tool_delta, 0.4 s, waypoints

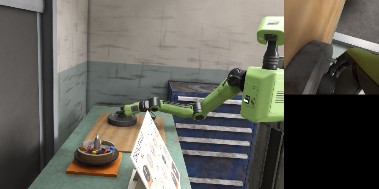R -95 492 1589, -59 38 71, -77 1 -64, 43, tips 17 10 124, 24 67 125, 6 68 125, -10 43 56. Base. Camera 1380, 1 22 97, 100 -6 0

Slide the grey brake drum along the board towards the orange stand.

R494499496500499501485t499541489i497480494m499481492r500500500 B500500500
